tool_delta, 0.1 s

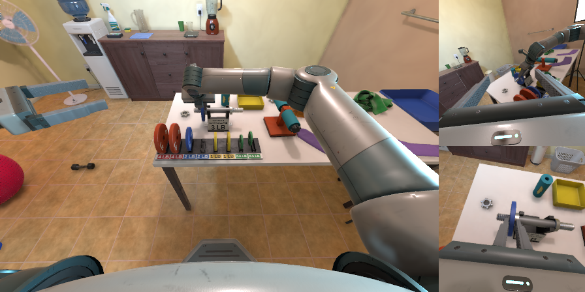R -84 436 614, -1 81 59, 100 0 2, 19. L -360 223 375, 67 16 73, 73 6 -68, 128. Base. Camera 572, 0 77 64, 100 0 0

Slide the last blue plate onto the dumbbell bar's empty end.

R500500495 L500500500500500500500 B500500500
